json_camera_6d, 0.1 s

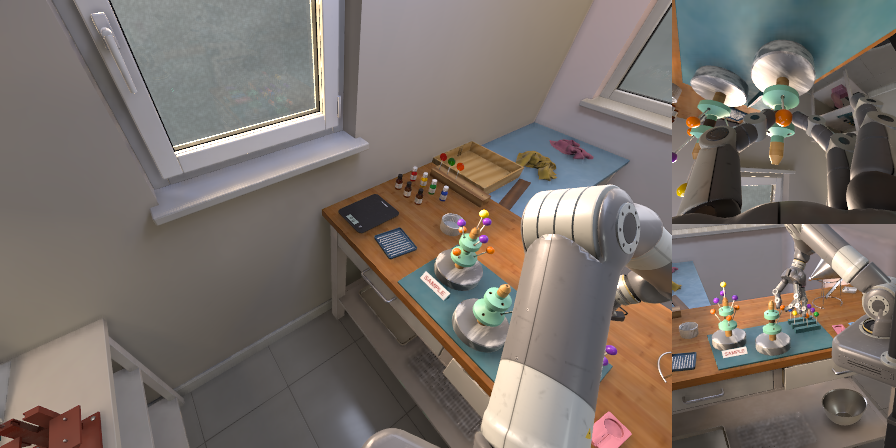R 503 218 762, -53 41 74, -36 68 -64, 19, tips 0 -23 175, 30 95 176, 0 20 177, -30 103 173. Base. Camera 872, 0 -71 -70
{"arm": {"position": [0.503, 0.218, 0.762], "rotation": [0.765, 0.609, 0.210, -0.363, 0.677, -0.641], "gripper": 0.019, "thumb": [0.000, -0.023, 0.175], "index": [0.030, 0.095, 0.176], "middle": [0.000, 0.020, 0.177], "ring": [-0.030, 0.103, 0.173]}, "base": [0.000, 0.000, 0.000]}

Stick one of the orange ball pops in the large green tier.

{"arm": {"position": [0.501, 0.220, 0.765], "rotation": [0.765, 0.609, 0.210, -0.363, 0.677, -0.641], "gripper": 0.005, "thumb": [0.000, -0.013, 0.172], "index": [0.030, 0.094, 0.176], "middle": [0.000, 0.004, 0.172], "ring": [-0.030, 0.108, 0.170]}, "base": [0.000, 0.000, 0.000]}
